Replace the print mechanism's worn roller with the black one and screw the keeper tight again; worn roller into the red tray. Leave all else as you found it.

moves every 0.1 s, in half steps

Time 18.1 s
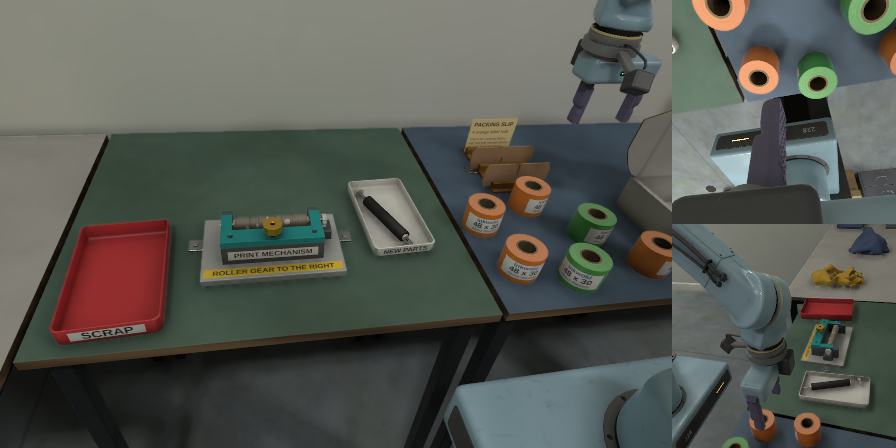C540 R593571403500600500598500519073e595478333

R500500500500500500478
R488502497500508500500
R470506494500520500500
R446510490500532500500
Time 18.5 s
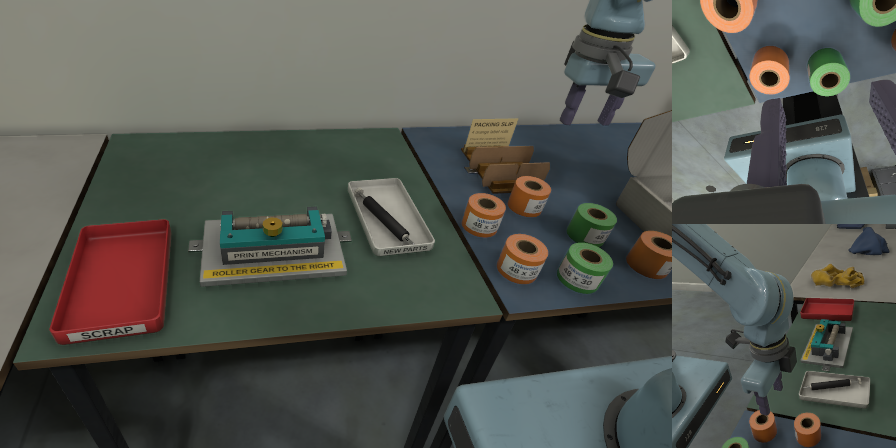C540 R588572402500600501600500509051e594477333

R429514487500544500500
R419516485498552499500
R417516485498554499500
R417514485500552500500
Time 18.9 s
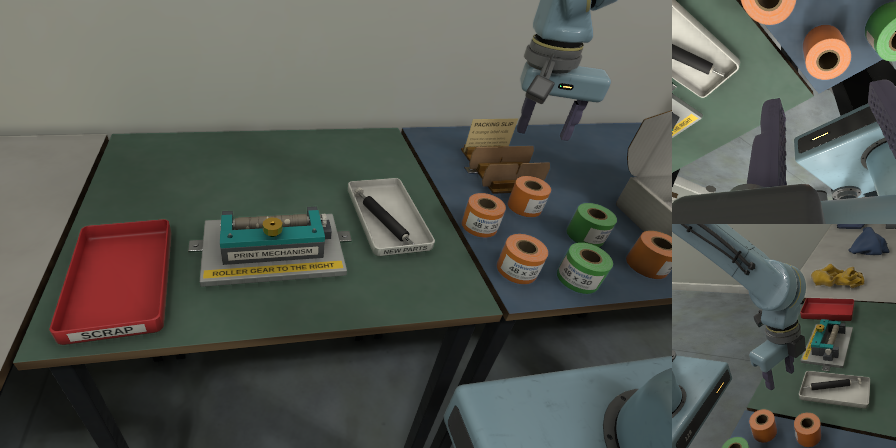C540 R571576399501600500596499472051e588478333

R418514483502552501500
R417516485500554500500
R417516485500554500500
R417516485500552500500
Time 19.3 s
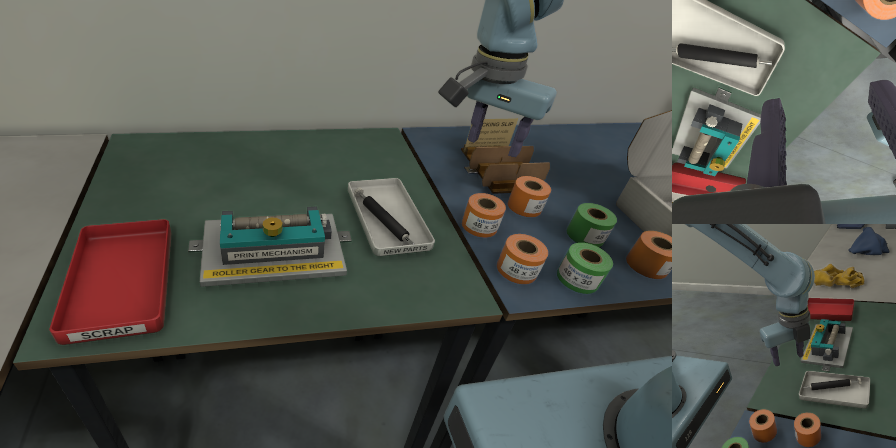C540 R553579395501600500578500437051e579480334

R419514485500552500500
R419514487500554500500
R417516485499554502500
R418516483501552503500
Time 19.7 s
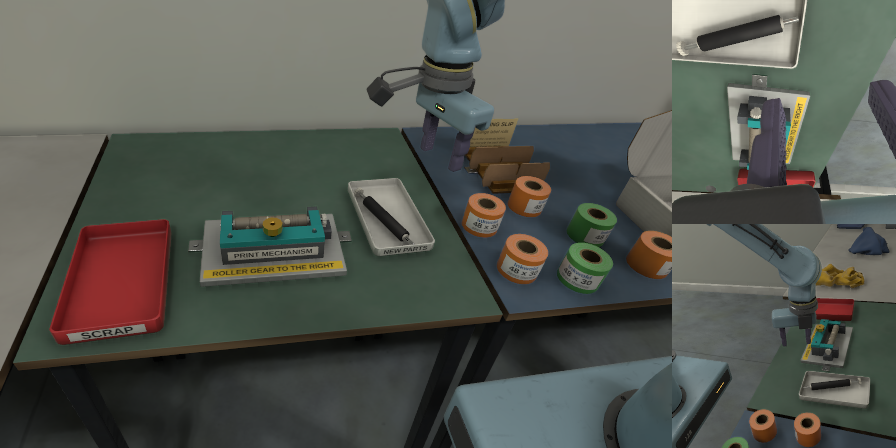C540 R536582392500600500547500412051e569483334

R417516485500552500500
R417514485500552500500
R419516485500552500500
R420516483500552500500
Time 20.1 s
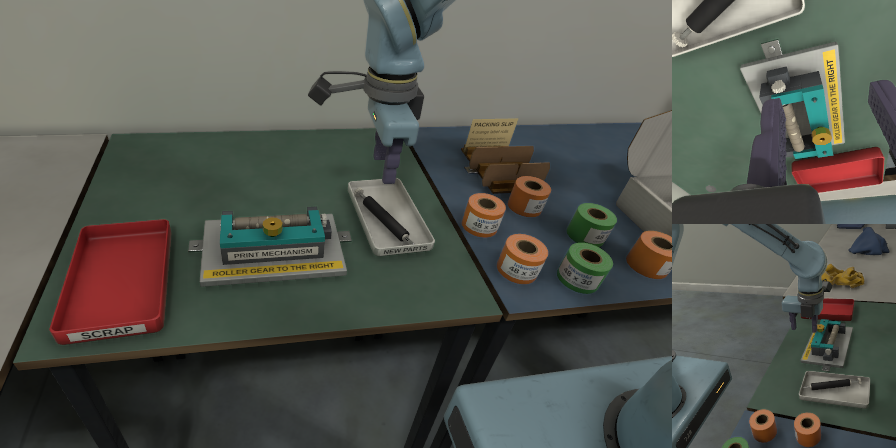C540 R518586389500600500509500400051e557488333

R417516485500552500500
R417514485502552501500
R417514485502552501500
R419516485500552500500
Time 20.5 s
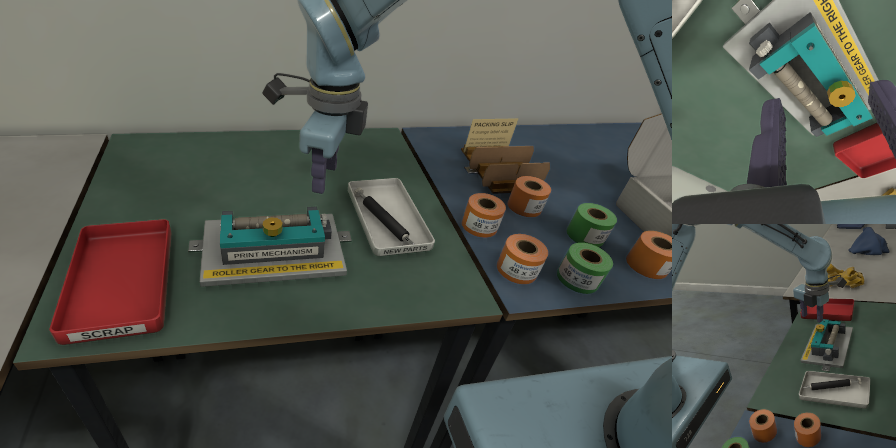C540 R502588386500600500475500403051e544494330

R419516485500552500500
R432512486500544500500
R448510489500532500500
R469506496502520501500
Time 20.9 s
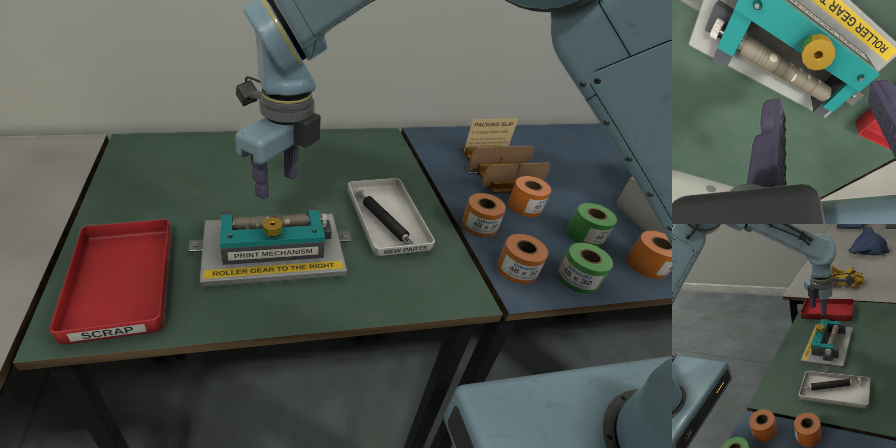C540 R486592383501600500444500417051e533502327

hold
R500500500499502502500
R502500501
R500500500500500500492
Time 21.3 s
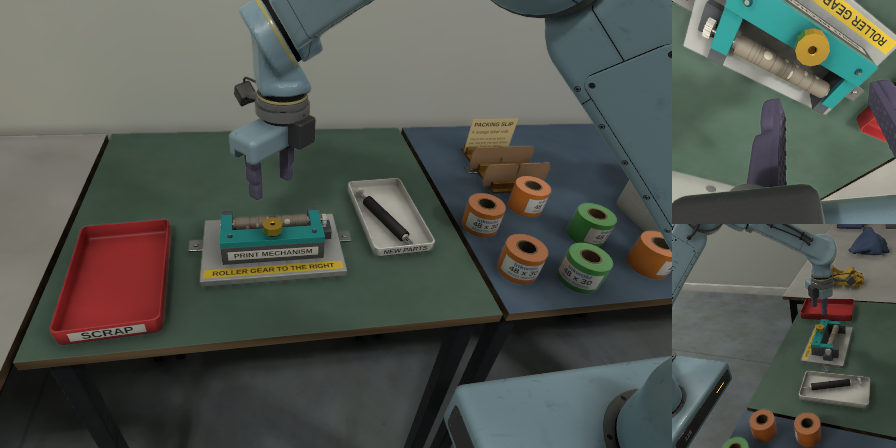C540 R486592382500600500442500419050e532503327

R499514497
R499540497
R499556497500498500500
R499554497
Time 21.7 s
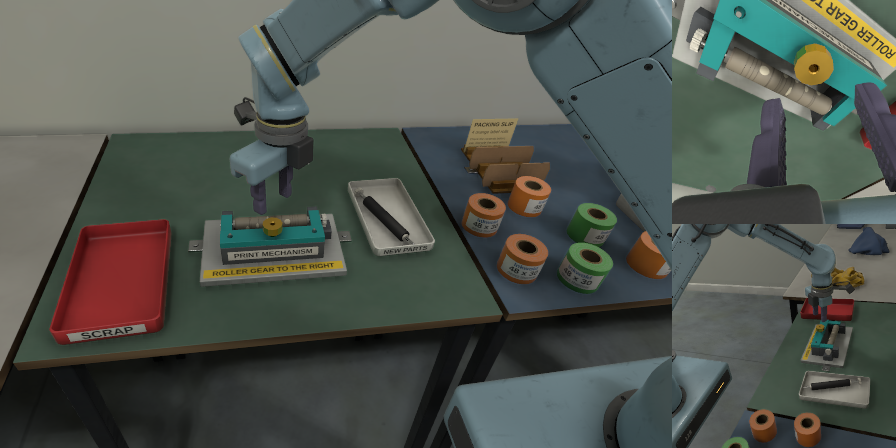C540 R485600382500600500442500418043e530506328

R499536497
R499518497
hold
hold
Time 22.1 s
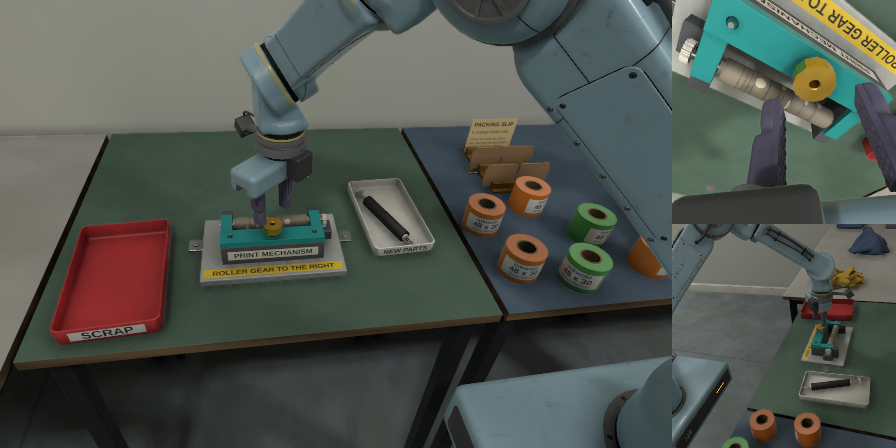C540 R485604382500600500442500418043e528508328

R498512499
R497526497
R495532496
R497528497
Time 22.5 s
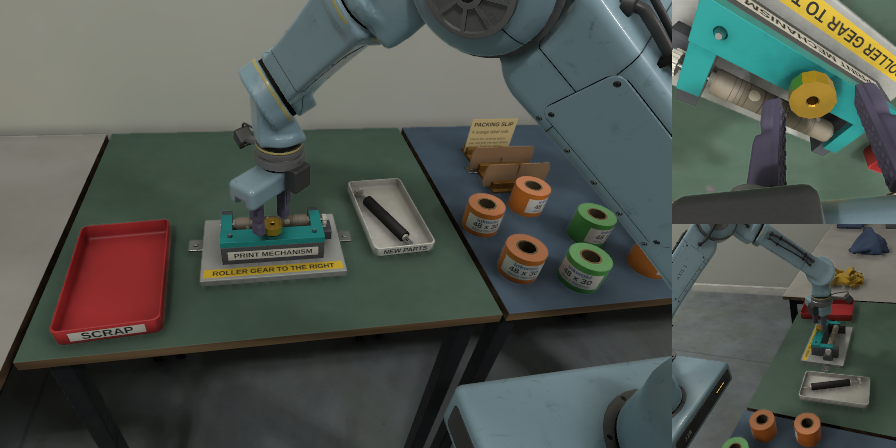C540 R484609381500600500442500418043e526510329

R499526497
R498522499
R499514497
R497504497
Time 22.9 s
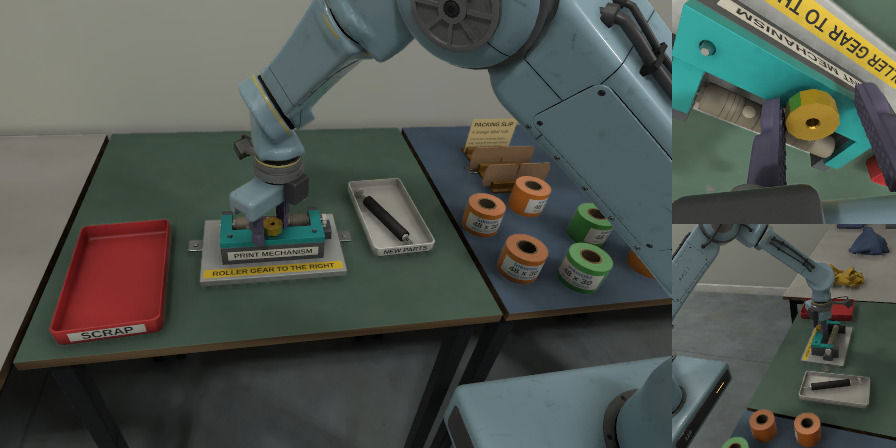C540 R484613380500600500442500418043e525512330

R497500497
hold
R499500497500500500479
hold
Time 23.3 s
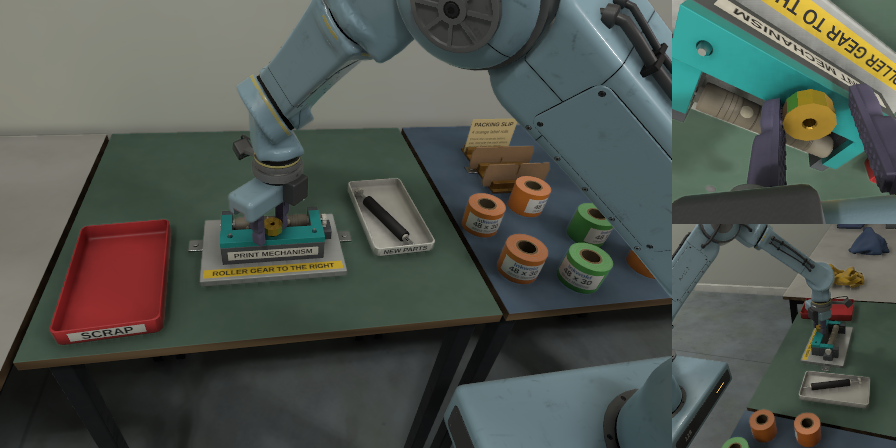C540 R484613380500600500442500418034e524512329

hold
hold
hold
hold
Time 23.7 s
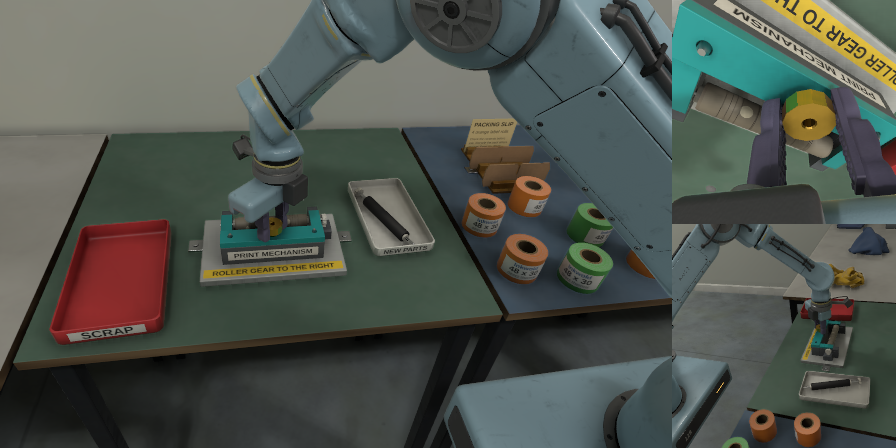C540 R484613380500600500442500418029e524512329

R501500498500500500490
hold
hold
hold
hold
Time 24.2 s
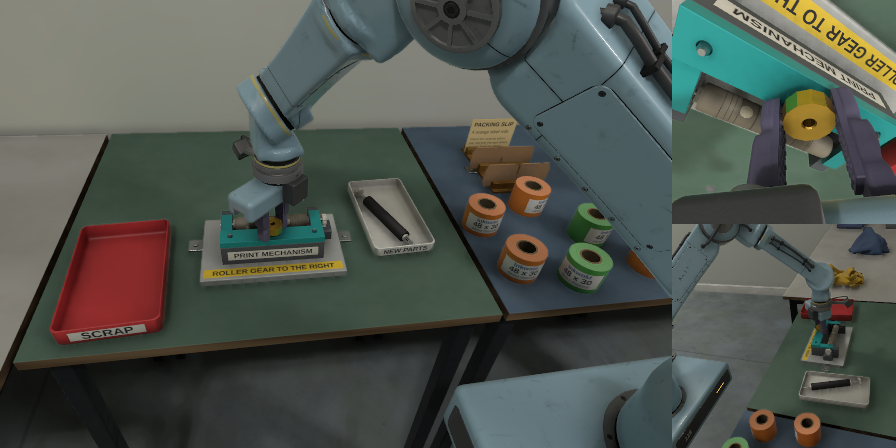C540 R484613380500600500442500418028e524512329

R498500499500488500500
R496500500500472500500
R493500501500452500500
R490500502500432500500
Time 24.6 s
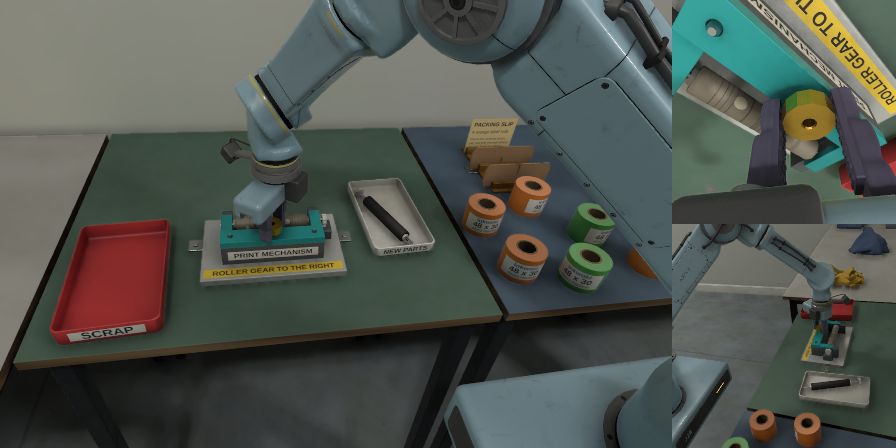C540 R483613381500600500459500409028e525512331

R488500502500410500500
R487500501500394500500
R486500498498386499500
R485500494498384499500
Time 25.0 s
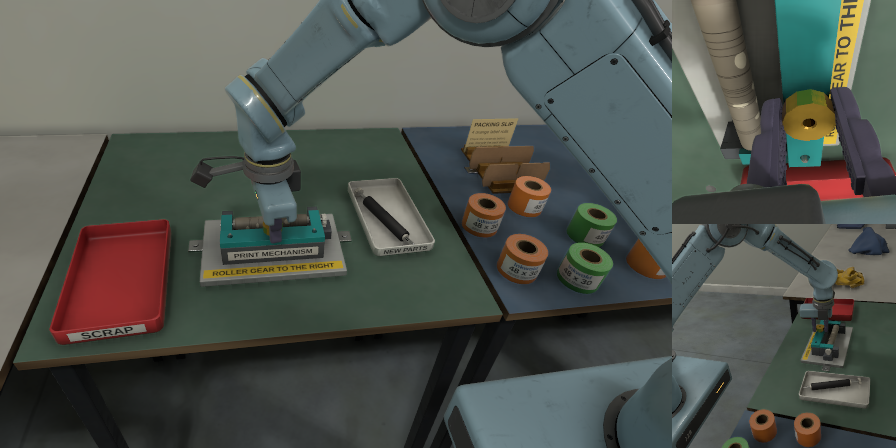C540 R480613381500600500543500410028e529511338

R489500491498384499500
R489500489498384499500
R492500488498384499500
R495500487498386499500
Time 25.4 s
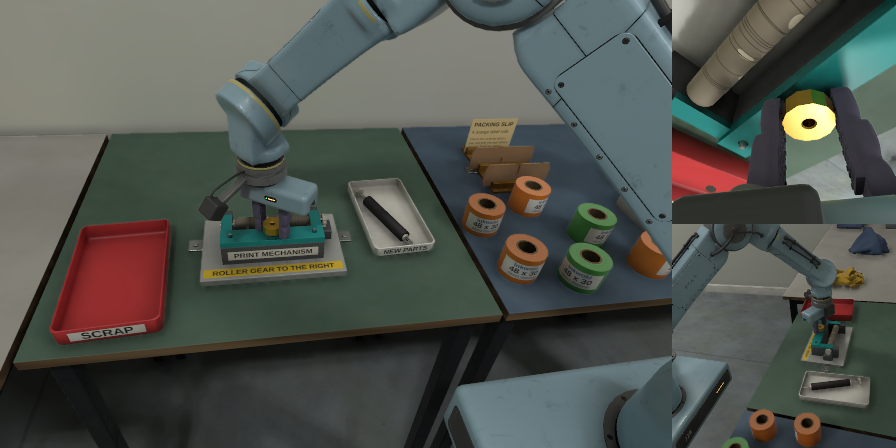C540 R478612378500600501597500474028e533511344

R497500486498386499500
R502500486498386499500
R504500486498386499500
R507500488498384499500
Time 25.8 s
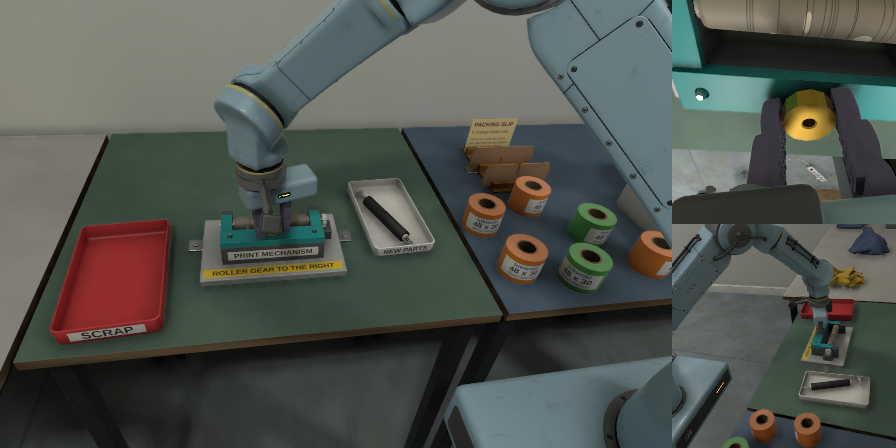C540 R479612375500600500583500556028e537511350

R509502489498384499500e526502535
R512502492500386500500e528502536
R513502495500386500500
R514502497498386499500
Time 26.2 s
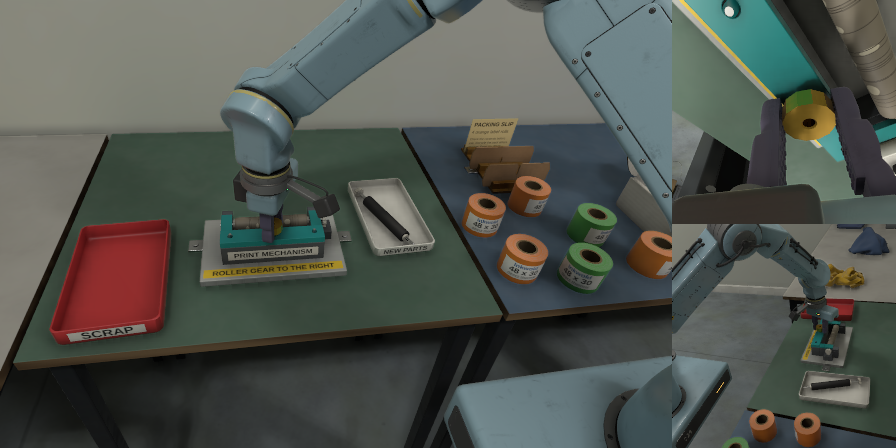C540 R481612374500600500511500599028e543511357

R513502499498388499500
R514502504498390499500
R513502505498390499500
R512502507498390499500
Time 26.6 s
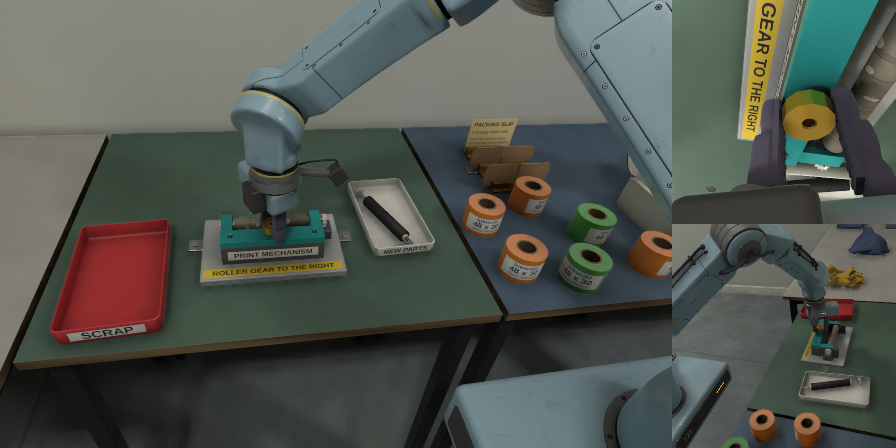C540 R484612375500600501435499576028e548512363

R509502510498394499500
R506502511498394499500e524522536
R504502510498398499500e523526538
R502502512498398499500
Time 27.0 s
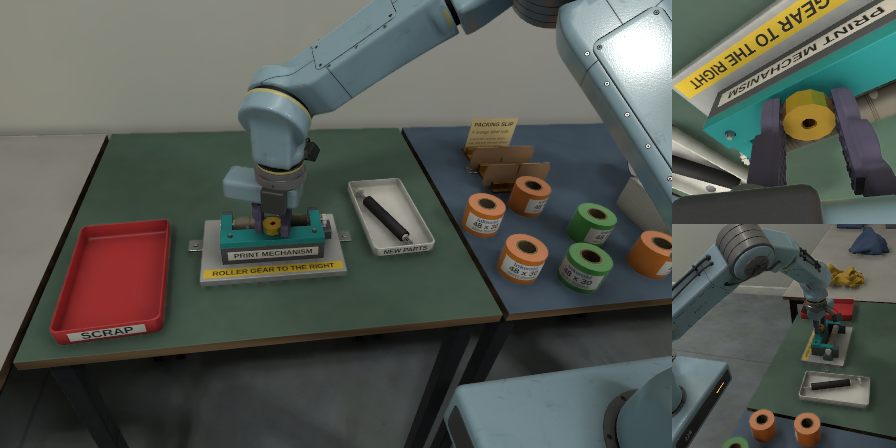C540 R485612377499600501400499507028e553516370

R500502511498406499500
R499502508498424499500
R499502506499446497500
R499502502499474497500
